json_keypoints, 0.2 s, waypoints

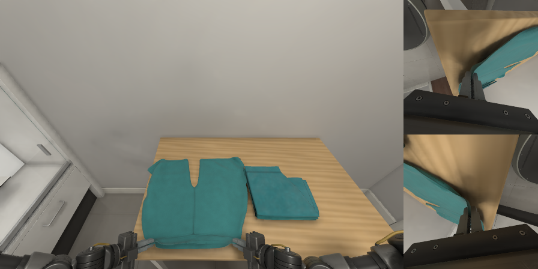R 315 -138 37, 45 54 -71, -84 0 -54, 4. L 314 206 37, 43 -62 -66, 84 0 54, 4. Base. Head 0 42. Camera 134 0 778, 74 0 -67, 0 -100 0
{"right": {"points": [260.5, -202.7, 121.8, 325.1, -137.6, 43.5, 305.0, -137.7, 30.5]}, "left": {"points": [262.9, 280.1, 115.9, 324.0, 206.1, 43.0, 304.2, 206.1, 30.2]}, "base": [0.0, 0.0, 0.000], "head": [0.001, 0.733]}

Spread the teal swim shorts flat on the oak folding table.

{"right": {"points": [260.4, -202.5, 121.9, 326.8, -137.6, 44.6, 303.0, -137.7, 29.3]}, "left": {"points": [262.7, 280.0, 115.9, 326.4, 206.1, 44.5, 301.5, 206.1, 28.5]}, "head": [-0.002, 0.735]}
